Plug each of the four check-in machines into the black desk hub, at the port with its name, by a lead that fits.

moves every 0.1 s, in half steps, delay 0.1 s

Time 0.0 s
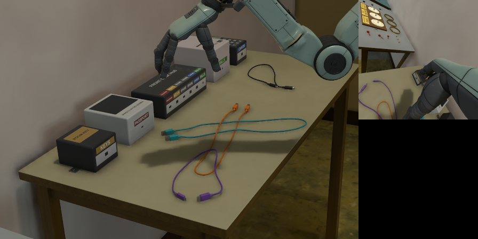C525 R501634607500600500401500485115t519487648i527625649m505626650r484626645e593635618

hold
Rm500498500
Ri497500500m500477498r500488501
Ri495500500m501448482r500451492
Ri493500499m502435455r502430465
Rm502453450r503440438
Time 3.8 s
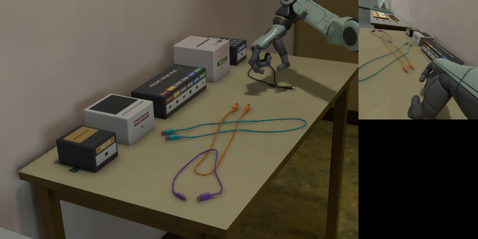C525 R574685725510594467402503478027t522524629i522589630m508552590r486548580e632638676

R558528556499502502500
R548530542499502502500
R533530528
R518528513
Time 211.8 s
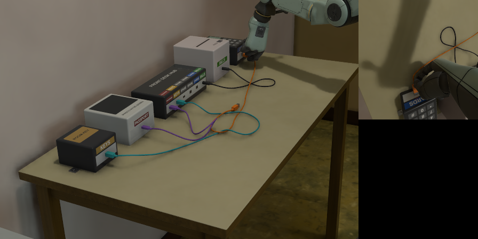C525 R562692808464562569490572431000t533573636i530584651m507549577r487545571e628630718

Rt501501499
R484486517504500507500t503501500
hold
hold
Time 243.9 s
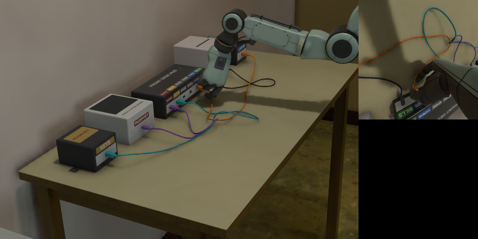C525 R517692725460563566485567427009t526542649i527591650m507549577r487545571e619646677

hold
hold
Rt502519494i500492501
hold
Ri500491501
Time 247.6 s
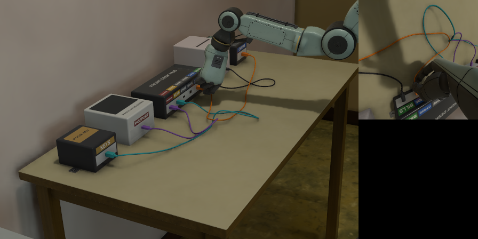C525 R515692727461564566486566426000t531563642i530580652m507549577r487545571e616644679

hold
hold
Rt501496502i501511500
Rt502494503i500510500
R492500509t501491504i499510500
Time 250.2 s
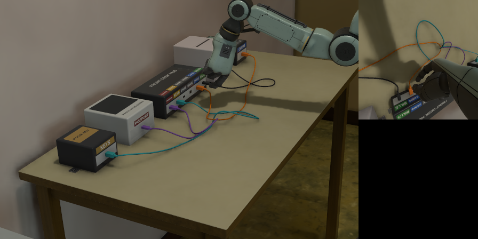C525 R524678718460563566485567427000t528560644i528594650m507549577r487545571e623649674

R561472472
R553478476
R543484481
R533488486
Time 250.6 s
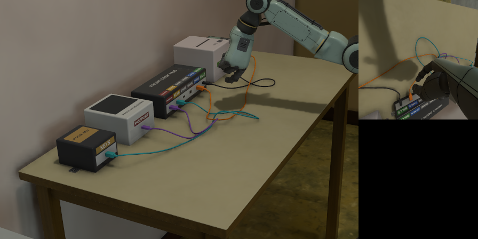C525 R536673712460563566485567427000t528560644i528594650m507549577r487545571e631653671

R524492489
R511496495
hold
hold
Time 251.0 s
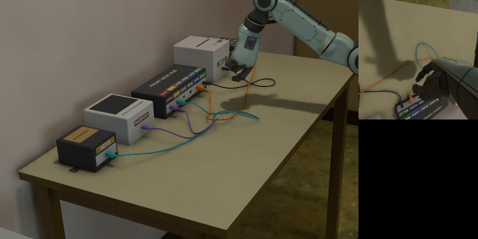C525 R539672711460563566485567427000t528560644i528594650m507549577r487545571e633654670

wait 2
Rt499496502i500503501m500499502
Rt497479507i500511502m500496517r500497509
Rt494453508i500520502m499519554r499503541
Rt494442503i500521500m498552567r498535569
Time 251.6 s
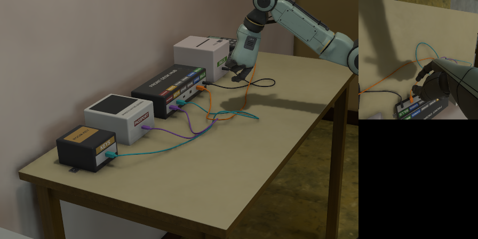C525 R539672711460563566485567427006t526548649i528602652m507545588r487543576e633654670

Rt495448496i500518497m498576550r497579562
Ri500511497m499560520r498570533
hold
Rm500511499r500518498
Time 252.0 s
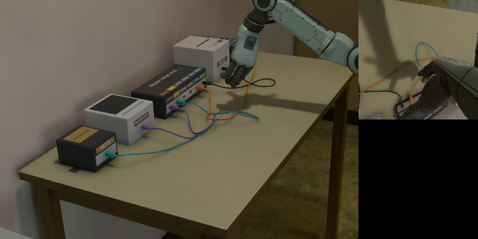C525 R539672711460563566485567427111t520490648i528622650m505619651r484613647e633654670

Rt500498500
hold
hold
hold
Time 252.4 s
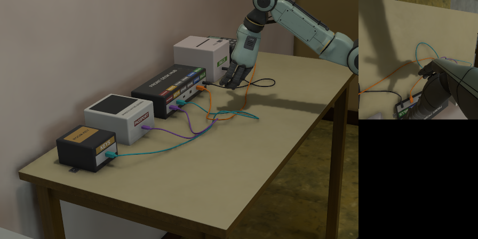C525 R539672711460563566485567427115t520486647i528625649m505625650r484626646e633654670

hold
hold
hold
hold
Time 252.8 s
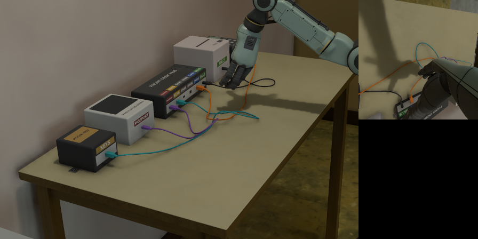C525 R539672711460563566485567427115t520487647i528625649m505625650r484626646e633654670

hold
hold
hold
hold
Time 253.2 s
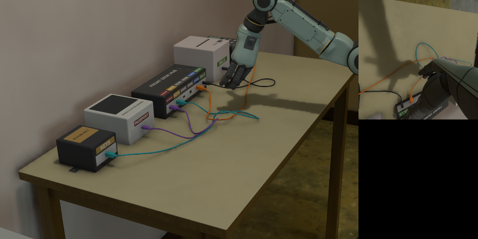C525 R539672711460563566485567427115t520487647i528625649m505625650r484626646e633654670

done
